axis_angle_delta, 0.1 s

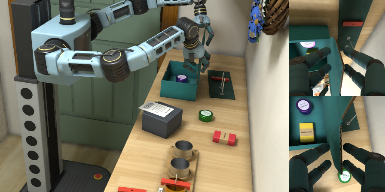R 614 8 180, 24 45 -86, 97 -11 22, 22, tips 19 -20 130, 19 19 130, -19 19 130, -19 -19 130. L 612 316 178, 24 -46 -86, 97 12 21, 22, tips 18 19 131, 19 -19 130, -19 -18 130, -19 19 130. Base. Camera 673 -1438 785, -17 87 -47, 98 21 5

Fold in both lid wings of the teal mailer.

right position: 0.0 0.1 -0.2; rotation: 0.65 -0.75 -0.12 0.1; gripper: 2.6; thumb: 0.0 -0.2 0.0; index: 0.0 0.2 0.1; middle: 0.0 0.2 0.1; ring: 0.0 -0.2 0.1
left position: 0.1 0.0 0.0; gripper: 2.6; thumb: 0.0 0.1 0.0; index: 0.0 -0.2 0.1; middle: 0.0 -0.2 0.1; ring: 0.0 0.2 0.1
base: 0.0 0.0 0.0
